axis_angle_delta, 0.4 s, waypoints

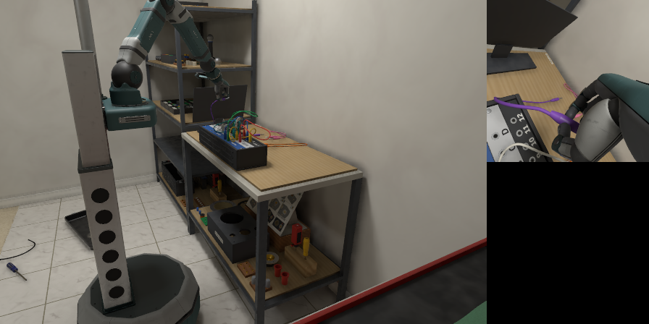R 563 280 1044, 6 3 -100, 88 46 7, 2, tips 19 34 106, 18 58 108, 6 45 63. Base. Camera -73 -1338 1339, 40 85 -35, 91 -42 0

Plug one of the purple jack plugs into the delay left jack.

position: -13.5 -0.9 -8.4; rotation: -0.12 0.19 0.97 6.9; gripper: 0.0; thumb: 0.0 0.6 -0.3; index: 0.1 -0.7 -0.4; middle: 0.0 0.0 0.0
base: 0.0 0.0 0.0
